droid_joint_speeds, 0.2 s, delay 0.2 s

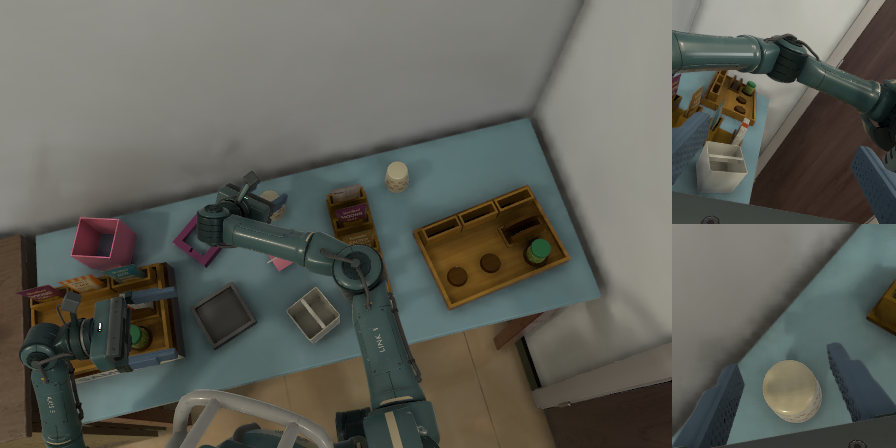R joints 83 3 -96 61 -137 90 102, 642 -83 93, 53 -46 -71, -65 -76 1, 65. L joints 22 30 0 123 -65 79 -19, 356 103 289, -3 -100 -7, -95 1 32, 110. Torso joints 399. Base. Camera 89 -195 1236, 36 -1 -93, -23 -97 -7

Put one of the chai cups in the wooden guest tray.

[-0.09, -0.07, -0.07, -0.12, -0.08, -0.09, 0.05, 0.43, 0.00, 0.00, 0.00, 0.00, 0.00, 0.00, 0.00, 0.00, 0.000, 0.000, 0.000, 0.00]
